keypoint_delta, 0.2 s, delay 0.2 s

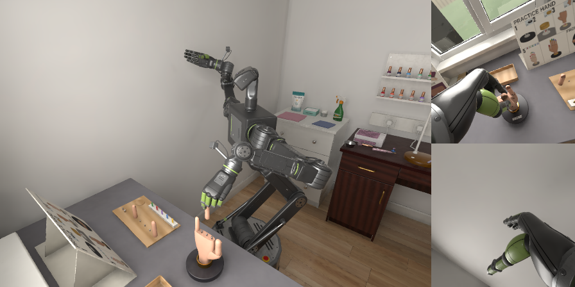R -130 116 1458, -74 -27 -61, -60 -14 79, 96, tips 15 -12 123, 21 106 124, 4 106 125, -13 107 122, -28 104 102. L -24 546 677, -23 97 11, 56 4 83, 4, tips 15 -33 124, 17 -59 125, 6 -45 63, -10 -43 56, -22 -42 51. Base. Camera 789, 0 42 91, 100 -1 0

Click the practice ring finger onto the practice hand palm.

R499500499500500501500501501 L490508457497500497502500504t501493498i500507498m500500500r500500500l501500501 B500500500
